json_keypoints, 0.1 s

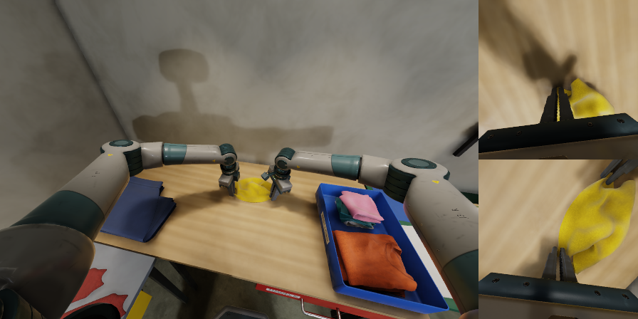R 640 -72 16, 3 6 -100, 89 45 6, 8. L 631 133 17, 5 -4 -100, 98 -19 5, 6. Base. Camera 139 14 676, 75 12 -65, 16 -99 0
{"right": {"points": [636.1, -79.0, 136.0, 627.8, -78.3, 15.5, 652.6, -65.7, 17.0]}, "left": {"points": [625.0, 138.4, 137.0, 643.2, 130.6, 18.0, 618.0, 135.5, 16.6]}, "base": [0.0, 0.0, 0.000]}

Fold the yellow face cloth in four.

{"right": {"points": [636.2, -79.0, 136.9, 627.9, -78.2, 16.4, 652.6, -65.7, 18.0]}, "left": {"points": [624.3, 139.1, 136.0, 641.6, 131.5, 16.8, 617.4, 136.2, 15.6]}, "base": [0.1, 0.1, 0.000]}
